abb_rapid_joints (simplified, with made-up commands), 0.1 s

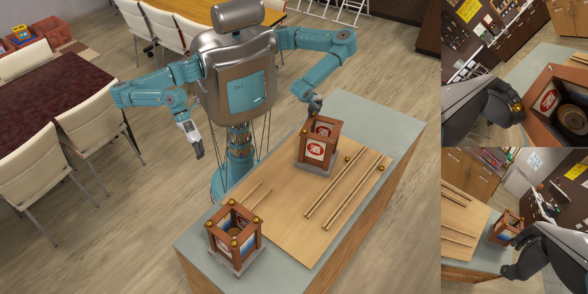R joints 108 89 -88 131 75 -74 44, 400 -361 1156, 0 0 -100, 100 0 0, 46, tips 15 16 124, 21 77 125, 5 77 125. L joints 109 31 -113 115 103 -107 -167, 360 219 1054, 0 0 -100, 39 -92 0, 18, tips 16 -31 124, 24 -63 125, 6 -64 125. Torso joints 381. Base. Camera 1279 -565 2101, -65 22 -73, 42 90 -10
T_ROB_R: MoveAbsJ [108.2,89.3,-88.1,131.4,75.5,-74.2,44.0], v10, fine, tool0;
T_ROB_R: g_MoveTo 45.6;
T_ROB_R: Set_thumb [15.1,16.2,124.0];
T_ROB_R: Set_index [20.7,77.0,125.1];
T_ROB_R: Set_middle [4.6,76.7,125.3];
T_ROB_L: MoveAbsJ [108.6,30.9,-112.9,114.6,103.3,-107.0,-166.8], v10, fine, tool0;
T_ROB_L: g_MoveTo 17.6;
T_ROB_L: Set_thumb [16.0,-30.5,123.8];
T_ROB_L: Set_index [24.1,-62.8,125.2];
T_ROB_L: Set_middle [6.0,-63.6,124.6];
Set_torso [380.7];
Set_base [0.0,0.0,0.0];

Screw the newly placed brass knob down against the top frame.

T_ROB_R: MoveAbsJ [108.1,89.3,-88.2,131.4,75.3,-74.1,44.0], v10, fine, tool0;
T_ROB_R: g_MoveTo 45.9;
T_ROB_R: Set_thumb [15.5,15.6,124.2];
T_ROB_R: Set_index [20.7,76.8,125.1];
T_ROB_R: Set_middle [4.7,76.8,125.3];
T_ROB_L: MoveAbsJ [109.0,30.6,-113.8,112.6,106.0,-105.9,-163.7], v80, fine, tool0;
T_ROB_L: g_MoveTo 18.8;
T_ROB_L: Set_thumb [16.0,-29.4,123.8];
T_ROB_L: Set_index [24.1,-63.8,125.2];
T_ROB_L: Set_middle [6.1,-64.5,124.5];
Set_base [0.1,-0.1,0.0];
